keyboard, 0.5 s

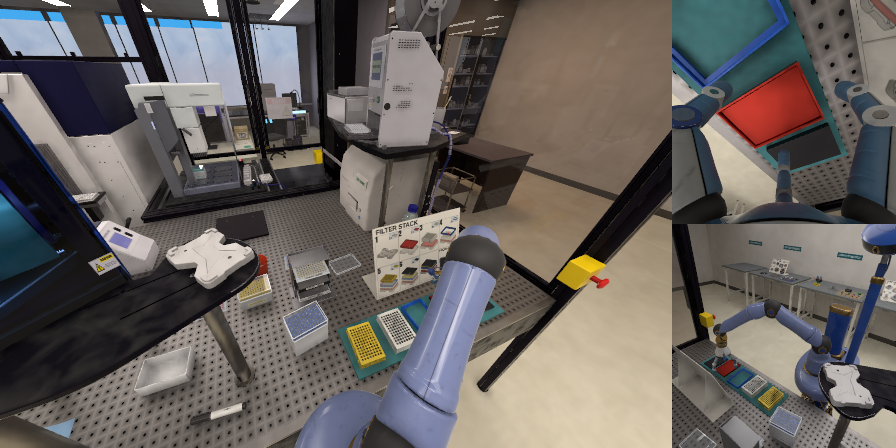R 423 699 546, -1 100 2, 60 -1 80, 123, tips 0 -70 146, 60 35 147, -60 35 147. Base. Camera 763, 0 57 83, 100 0 0

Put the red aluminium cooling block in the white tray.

> d2 f30 w4
